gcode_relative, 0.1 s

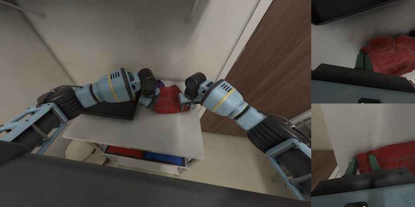R 581 -112 13, 1 0 -100, -22 97 0, 33. L 541 87 43, 6 -6 -100, 88 -47 8, 2. Base. Head 8 50. Camera 177 11 517, 64 9 -76, 15 -99 0

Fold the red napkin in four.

T1 G91 G1 X0.0 Y0.0 Z0.0 A0.0 B0.0 C0.0 S26.4
T2 G91 G1 X0.0 Y0.0 Z0.0 A0.0 B0.0 C0.0 S0.0
